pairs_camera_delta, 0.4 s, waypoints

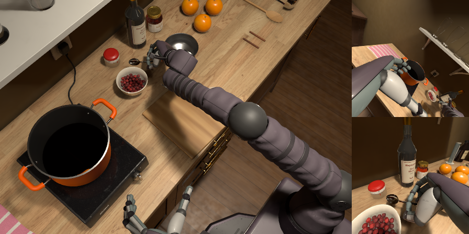R -111 -216 1366, -58 30 76, 4 -92 39, 0, tips 16 30 122, 18 46 122, 7 36 71, -9 34 62, -22 34 57. L -35 177 789, -9 -65 76, 98 -19 -5, 114, tips 15 24 137, 21 -109 141, 4 -109 141, -13 -110 136, -28 -111 118. Camera 1190, 3 -45 -89

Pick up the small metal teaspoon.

R: position x=+1 y=-3 z=-17 rotation rx=+0.2 ry=-4.7 rz=-6.0 thumb thumb_x=+1 thumb_y=+1 thumb_z=-1 index index_x=+0 index_y=-2 index_z=-1 middle middle_x=+0 middle_y=+0 middle_z=+0 ring ring_x=+0 ring_y=+0 ring_z=+0 little little_x=+0 little_y=+0 little_z=+0 | L: position x=+0 y=+0 z=+0 rotation rx=+0.0 ry=-0.1 rz=+0.0
